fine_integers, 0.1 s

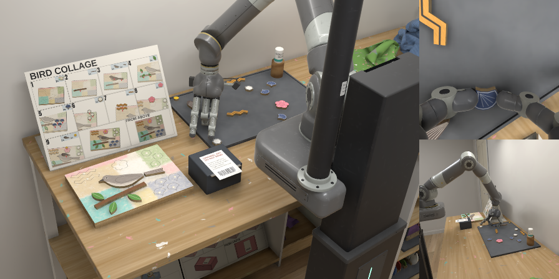R 572 4 16, -10 9 -99, -71 69 13, 21, tips 0 -25 158, 30 118 163, 0 19 160, -30 117 163. Base. Camera -720 960 1136, 64 -48 -60, -58 -81 3
57194,411,1588,11944,-28413,-1854,2065,0,-2533,15780,3034,11824,16250,0,1861,16004,-3034,11733,16337,0,0,0

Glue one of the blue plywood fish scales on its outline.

57256,531,3313,11579,-28589,-1861,582,0,-2240,15684,3034,11114,16772,0,1545,15871,-3034,11294,16676,22,-2,-3
